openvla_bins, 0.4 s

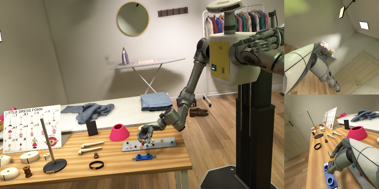R 1 281 1299, -39 85 -36, -78 -9 62, 2, tips 18 38 122, 19 65 124, 7 48 71, -11 45 63. L 337 -174 743, -97 23 7, 2 -22 98, 104, tips 9 10 133, 25 -112 135, 6 -113 135, -11 -113 131. Base. Camera 1481, -13 -95 -30

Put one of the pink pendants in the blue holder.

115 151 117 128 129 128 0 128 128 128 128 128 128 128 128 128 128 128 128 128 128 128 128 128 128 255 128 128 128 128 128 128 128 128 128 128 128 128 128 128 128
